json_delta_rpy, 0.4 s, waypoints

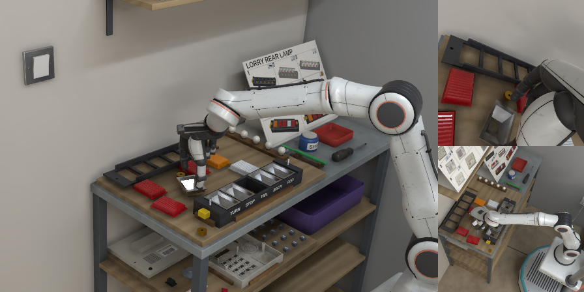R 715 174 83, 2 0 -100, 94 -34 2, 59, tips 21 11 177, 21 122 178, 9 62 105, -14 57 94, -30 55 85. Camera -462 1258 969, 63 -63 -45, -68 -73 7

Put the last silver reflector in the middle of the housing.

{"arm": {"position": {"x": 0.0, "y": 0.2, "z": -23.6}, "rotation": {"roll": -0.1, "pitch": -0.1, "yaw": 0.0}, "thumb": {"thumb_x": 0.0, "thumb_y": -0.2, "thumb_z": 0.0}, "index": {"index_x": 0.0, "index_y": 0.2, "index_z": 0.0}, "middle": {"middle_x": 0.0, "middle_y": 0.1, "middle_z": -0.5}, "ring": {"ring_x": -0.1, "ring_y": 0.5, "ring_z": -0.5}, "little": {"little_x": -0.2, "little_y": 0.7, "little_z": -0.3}}}
